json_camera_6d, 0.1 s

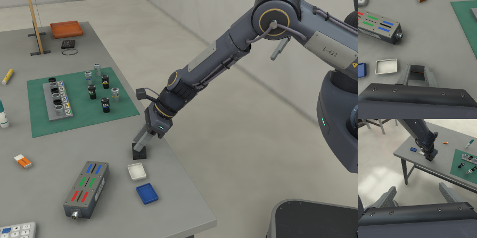R 237 -217 1030, -55 83 -5, -76 -48 44, 110. L -120 69 996, -59 72 36, -16 -54 83, 34. Camera 641, 0 -84 -55
{"right": {"position": [0.237, -0.217, 1.030], "rotation": [-0.340, -0.279, -0.898, -0.760, -0.481, 0.438], "gripper": 0.110}, "left": {"position": [-0.120, 0.069, 0.996], "rotation": [-0.792, -0.435, -0.429, -0.155, -0.536, 0.830], "gripper": 0.034}}

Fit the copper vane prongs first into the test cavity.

{"right": {"position": [0.237, -0.217, 1.030], "rotation": [-0.340, -0.279, -0.898, -0.760, -0.481, 0.437], "gripper": 0.110}, "left": {"position": [-0.120, 0.067, 0.994], "rotation": [-0.791, -0.436, -0.429, -0.155, -0.537, 0.830], "gripper": 0.023}}
